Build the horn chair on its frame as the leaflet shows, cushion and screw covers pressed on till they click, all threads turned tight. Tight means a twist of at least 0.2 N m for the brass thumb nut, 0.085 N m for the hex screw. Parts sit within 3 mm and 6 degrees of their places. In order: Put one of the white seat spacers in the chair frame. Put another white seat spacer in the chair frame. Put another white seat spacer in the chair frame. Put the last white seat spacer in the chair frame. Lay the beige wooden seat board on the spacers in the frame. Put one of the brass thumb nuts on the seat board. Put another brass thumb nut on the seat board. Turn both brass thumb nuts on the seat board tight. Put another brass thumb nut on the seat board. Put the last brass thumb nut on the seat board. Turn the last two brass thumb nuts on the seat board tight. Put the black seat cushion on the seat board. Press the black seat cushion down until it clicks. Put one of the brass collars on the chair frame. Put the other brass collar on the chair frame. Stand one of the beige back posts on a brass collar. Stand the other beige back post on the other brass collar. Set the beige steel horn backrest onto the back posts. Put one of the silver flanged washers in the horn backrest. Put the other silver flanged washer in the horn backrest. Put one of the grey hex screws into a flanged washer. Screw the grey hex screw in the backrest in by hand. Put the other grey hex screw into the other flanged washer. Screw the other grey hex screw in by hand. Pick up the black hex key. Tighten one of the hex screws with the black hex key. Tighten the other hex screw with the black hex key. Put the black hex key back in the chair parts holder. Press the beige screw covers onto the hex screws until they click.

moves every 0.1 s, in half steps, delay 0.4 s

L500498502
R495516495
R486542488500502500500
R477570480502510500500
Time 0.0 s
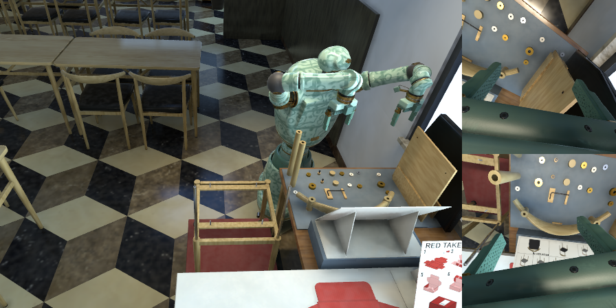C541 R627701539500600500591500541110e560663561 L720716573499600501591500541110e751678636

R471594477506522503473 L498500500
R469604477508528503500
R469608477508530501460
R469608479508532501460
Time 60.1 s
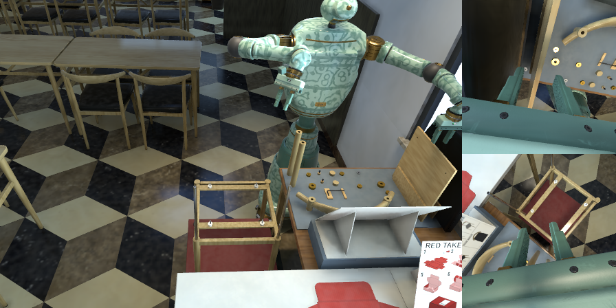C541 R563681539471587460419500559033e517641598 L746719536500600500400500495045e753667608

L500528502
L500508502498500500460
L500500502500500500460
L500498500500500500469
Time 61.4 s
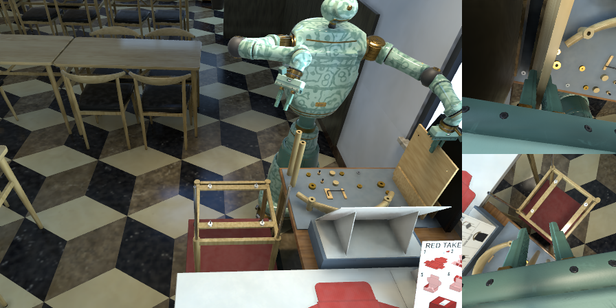C541 R563681539471587460419500559033e517641598 L746725536500600501400500494009e753668608

L479424503495486507500
L469440505496474514500
L459456504495464519500
L451470505492462523500
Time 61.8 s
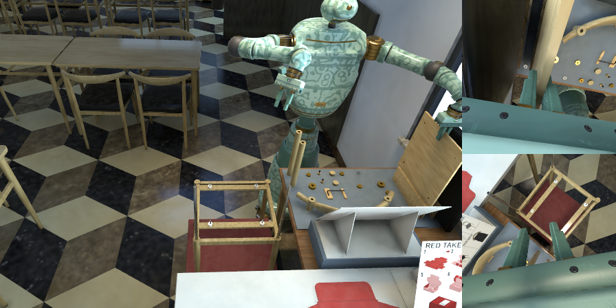C541 R563681539471587460419500559033e517641598 L746707536500600501400500494009e754660607

L446476506491464523500
L442480508490464525500
L438482507488466525500
L430484506486468526500e521502534
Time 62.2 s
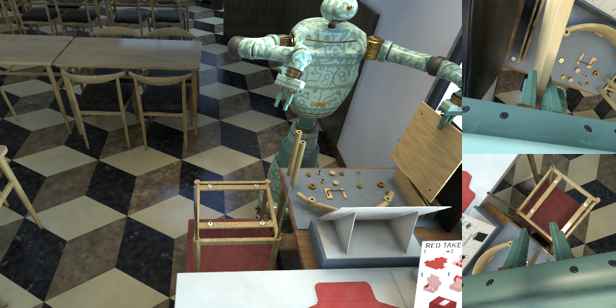C541 R563681539471587460419500559033e517641598 L739697537488599497405488472009e755656610

L426488507484470528500
L418490508482470528500
L411492511482472528500
L399494511478476527500
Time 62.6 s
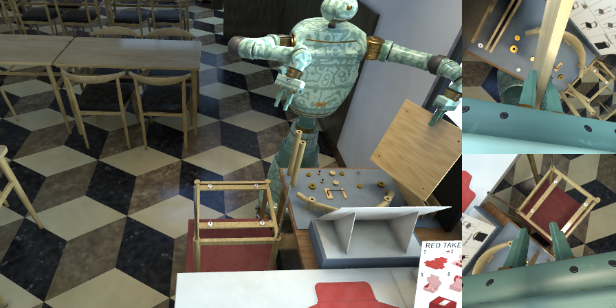C541 R563681539471587460419500559033e517641598 L726694537474595482419469450009e760658616

L391496512476478525500
L383500515478482523500
L382502517481486519500
L401502515483492516500
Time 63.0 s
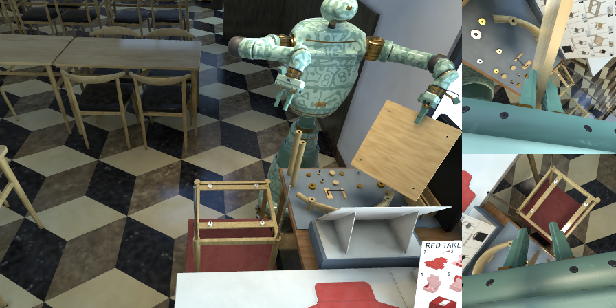C541 R563681539471587460419500559033e517641598 L708693539463584460441446440009e764661623

L428502511488496512500
L461498506
hold
hold
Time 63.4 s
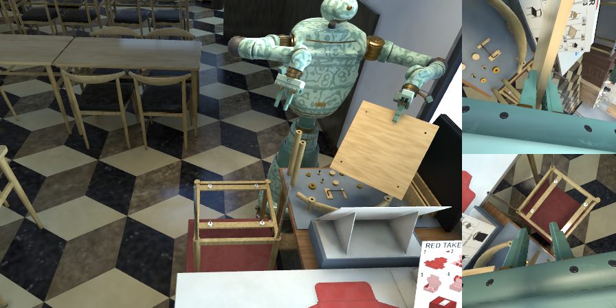C541 R563681539471587460419500559033e517641598 L684694541460571442459429443009e761666618

L500494502
L497496504493500503500
hold
L500494500495500503500
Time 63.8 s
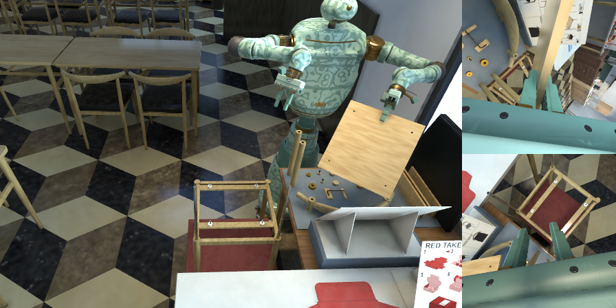C541 R563681539471587460419500559033e517641598 L677695542458569440461427443009e759667616

L502494500
L500494502493500503500
L500494502 B500498500
B499495501
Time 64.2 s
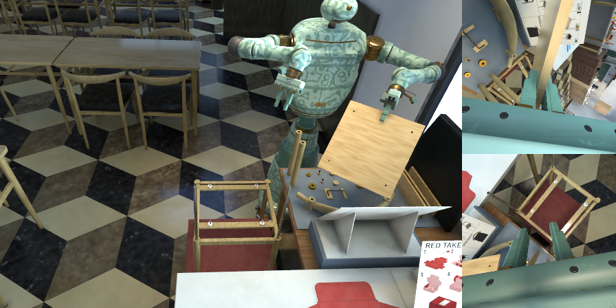C541 R563681539471587460419500559033e517641598 L677695542458568439462426444009e759667616

B499492502
B498488503
B497484503
B497480504
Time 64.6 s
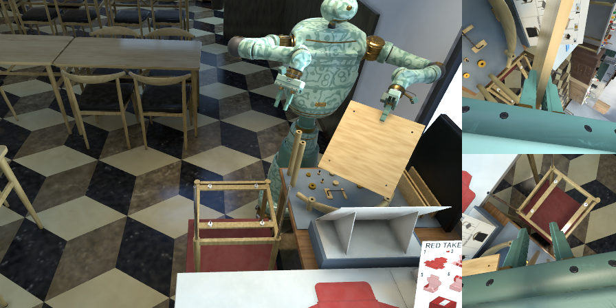C541 R563681539471587460419500559033e516641598 L677695542458567439462426445009e759667616

B497477505
R498500502 B496474505
B496470506
B495467507
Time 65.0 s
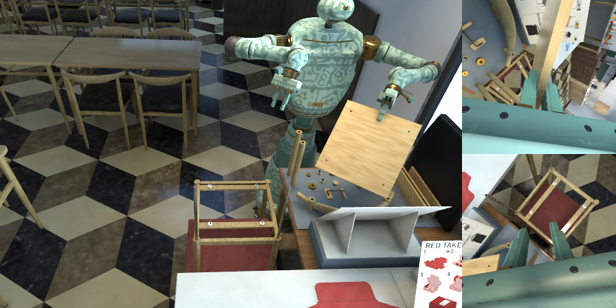C541 R558681539471587460419500558033e510641598 L672695543458567438462426445009e752667618

B494464507
B494462508
B494459509
B494456509
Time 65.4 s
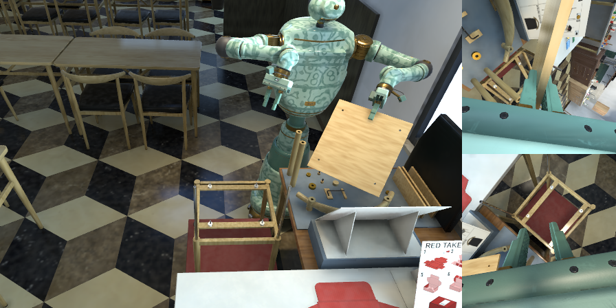C541 R548681539472587459418500557033e499641596 L662695545459567438463426444009e740667622

B494455509
B493453509
B493450510
B493449511
